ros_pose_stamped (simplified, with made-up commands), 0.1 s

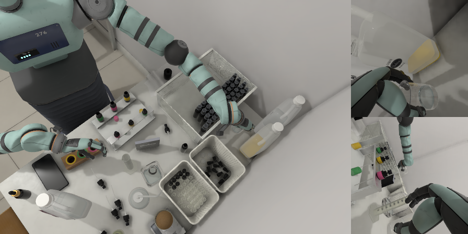R 483 14 117, 56 31 -76, 27 81 53, 42, tips 13 12 104, 20 66 105, 5 67 105. L 628 576 49, -24 25 -94, -72 -69 0, 46, tips 13 -10 104, 20 -69 105, 5 -69 105. Base. Camera 741 94 928, -29 27 -92, 50 86 9
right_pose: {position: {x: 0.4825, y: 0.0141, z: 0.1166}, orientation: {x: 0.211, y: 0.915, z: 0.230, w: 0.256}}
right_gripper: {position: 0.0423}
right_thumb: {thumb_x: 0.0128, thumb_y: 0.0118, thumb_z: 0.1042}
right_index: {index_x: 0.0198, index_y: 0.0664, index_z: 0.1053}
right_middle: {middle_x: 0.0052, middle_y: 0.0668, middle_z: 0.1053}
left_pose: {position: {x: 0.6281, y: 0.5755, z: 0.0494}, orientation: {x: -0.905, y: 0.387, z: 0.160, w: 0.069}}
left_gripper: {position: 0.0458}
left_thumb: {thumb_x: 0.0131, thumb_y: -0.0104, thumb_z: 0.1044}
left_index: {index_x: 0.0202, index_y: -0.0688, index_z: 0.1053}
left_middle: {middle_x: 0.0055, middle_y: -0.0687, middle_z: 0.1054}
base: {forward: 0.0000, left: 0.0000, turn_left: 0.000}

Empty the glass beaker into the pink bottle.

right_gripper: {position: 0.0427}
right_thumb: {thumb_x: 0.0128, thumb_y: 0.0112, thumb_z: 0.1046}
right_middle: {middle_x: 0.0052, middle_y: 0.0670, middle_z: 0.1054}
left_pose: {position: {x: 0.6280, y: 0.5754, z: 0.0659}, orientation: {x: -0.905, y: 0.387, z: 0.160, w: 0.069}}
left_gripper: {position: 0.0311}
left_thumb: {thumb_x: 0.0131, thumb_y: -0.0215, thumb_z: 0.1035}
left_index: {index_x: 0.0190, index_y: -0.0628, index_z: 0.1049}
left_middle: {middle_x: 0.0055, middle_y: -0.0615, middle_z: 0.1044}
